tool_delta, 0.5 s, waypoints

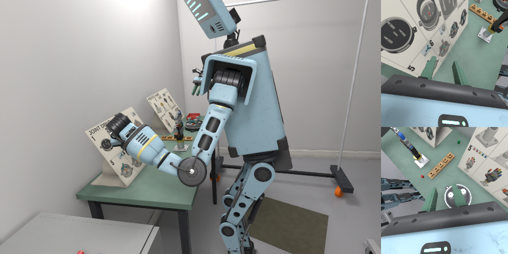R 15 287 1532, -47 76 -44, -68 1 73, 36. L -295 383 888, -11 71 69, 99 0 16, 41. Base. Camera 1354, -2 33 94, 100 7 0

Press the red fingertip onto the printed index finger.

R495396665486506515500 L500500500 B500500500
